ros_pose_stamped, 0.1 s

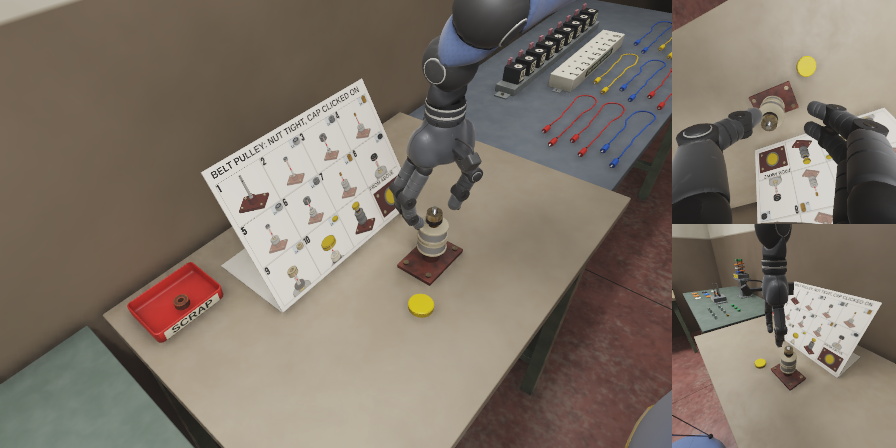R 572 -205 180, 1 0 -100, 49 87 1, 58, tips 0 -40 176, 15 40 178, -15 40 178. Base. Camera 277 385 743, 49 -55 -67, -78 -62 -7
pose: {position: {x: 0.5721, y: -0.2052, z: 0.1805}, orientation: {x: 0.255, y: 0.967, z: 0.001, w: 0.006}}
gripper: {position: 0.0577}
thumb: {thumb_x: 0.0000, thumb_y: -0.0404, thumb_z: 0.1762}
index: {index_x: 0.0152, index_y: 0.0399, index_z: 0.1780}
middle: {middle_x: -0.0152, middle_y: 0.0396, middle_z: 0.1783}
base: {forward: 0.0000, left: 0.0000, turn_left: 0.000}

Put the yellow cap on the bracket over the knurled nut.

pose: {position: {x: 0.5549, y: -0.1630, z: 0.1573}, orientation: {x: 0.226, y: 0.974, z: 0.002, w: 0.005}}
gripper: {position: 0.0581}
thumb: {thumb_x: 0.0000, thumb_y: -0.0406, thumb_z: 0.1761}
index: {index_x: 0.0152, index_y: 0.0396, index_z: 0.1781}
middle: {middle_x: -0.0152, middle_y: 0.0394, middle_z: 0.1784}
base: {forward: -0.0001, left: 0.0000, turn_left: 0.000}
